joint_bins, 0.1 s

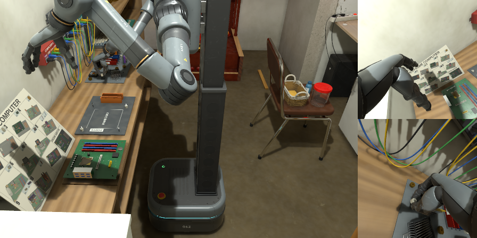R joints 23 71 -72 110 3 -53 101, 490 -295 55, 1 -1 -100, 95 -30 1, 3, tips 17 30 124, 24 55 126, 6 44 67, -13 41 59. L joints -14 66 49 132 79 -96 20, 407 448 473, 0 0 -100, -100 0 0, 96, tips 17 13 122, 29 -106 123, 6 -107 125, -18 -107 121. Torso joints 762. Base. Camera 33 1249 872, 1 -80 -60, -100 -1 0

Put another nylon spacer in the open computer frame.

130 126 129 133 129 120 127 0 128 128 128 128 128 128 128 128 128 128 128 128 128 128 128 128 128 128 128 255 128 128 128 128 128 128 128 128 128 128 128 128 128 128 128 128
